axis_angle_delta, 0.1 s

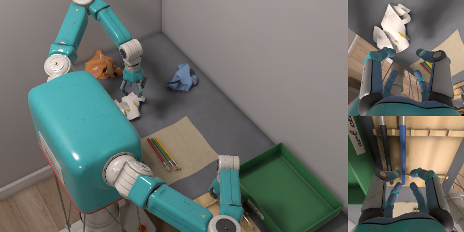R 356 -362 64, 1 1 -100, -69 73 1, 29, tips 0 -21 123, 21 0 123, 0 21 123, -21 0 123. L 316 197 172, 1 -1 -100, 100 -1 1, 59, tips 0 37 123, 36 0 123, 0 -36 123, -36 0 123. Base. Camera -270 -937 1484, 37 53 -76, 83 -55 2

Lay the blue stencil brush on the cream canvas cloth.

right position: 0.4 -3.5 -0.8; rotation: -0.95 0.01 -0.30 0.1; gripper: 2.9; thumb: 0.0 0.1 -0.1; index: 0.0 0.0 -0.1; middle: 0.0 0.0 0.0; ring: 0.0 0.0 0.0
left position: 0.0 0.0 0.0; gripper: 6.0; thumb: 0.0 0.0 0.0; index: 0.1 0.0 0.0; middle: 0.0 -0.1 0.0; ring: -0.1 0.0 0.0
base: 0.0 0.0 0.0
